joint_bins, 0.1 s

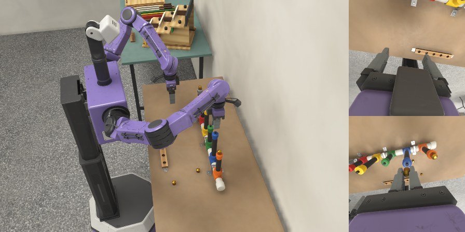R joints 138 52 51 97 83 109 8, 503 -288 1099, -1 0 -100, -14 -99 1, 18. L joints 143 23 51 120 -29 -72 81, 380 66 1019, 0 0 -100, -13 -99 0, 94. Torso joints 747. Base. Camera 93 -1251 2146, 16 71 -69, 97 -26 -4

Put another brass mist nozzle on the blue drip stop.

127 128 128 129 128 127 129 0 128 128 128 128 128 128 128 254 128 128 128 128
